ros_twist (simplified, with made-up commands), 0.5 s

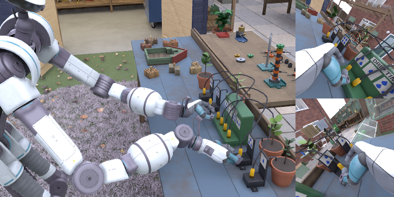R 942 -239 55, 86 23 -45, 25 -97 -2, 14, tips 24 34 133, 26 83 135, 9 54 93. L 943 90 57, 86 -28 -43, -31 -95 1, 13, tips 24 -34 133, 26 -82 135, 9 -54 93. Base. Camera 468 -1301 954, 8 87 -48, 99 -11 -4

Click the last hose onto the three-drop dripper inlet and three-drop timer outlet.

right_twist: {linear: {x: -0.191, y: -0.051, z: 0.044}, angular: {x: 0.00, y: 0.00, z: 0.00}}
right_gripper: {position: 0.014}
right_thumb: {thumb_x: 0.000, thumb_y: 0.000, thumb_z: 0.000}
right_index: {index_x: 0.000, index_y: 0.000, index_z: 0.000}
right_middle: {middle_x: 0.000, middle_y: 0.000, middle_z: 0.000}
left_twist: {linear: {x: -0.190, y: 0.055, z: 0.044}, angular: {x: 0.00, y: 0.00, z: 0.00}}
left_gripper: {position: 0.013}
left_thumb: {thumb_x: 0.000, thumb_y: 0.000, thumb_z: 0.000}
left_index: {index_x: 0.000, index_y: 0.000, index_z: 0.000}
left_middle: {middle_x: 0.000, middle_y: 0.000, middle_z: 0.000}
cmd_vel: {linear: {x: 0.000, y: 0.000}, angular: {z: 0.000}}
